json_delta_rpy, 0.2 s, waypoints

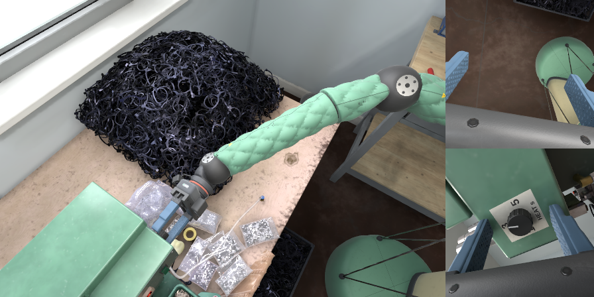R 885 506 250, 1 100 0, -26 0 -97, 66. L 425 537 410, 0 0 -100, 0 -100 0, 110. Camera 710 558 873, 26 -45 -86, -83 -56 4

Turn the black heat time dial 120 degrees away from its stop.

{"right": {"position": {"x": 0.2, "y": -13.2, "z": 1.0}}, "left": {"position": {"x": -0.1, "y": 0.0, "z": 0.0}, "rotation": {"roll": 0.1, "pitch": -0.1, "yaw": 0.0}}}
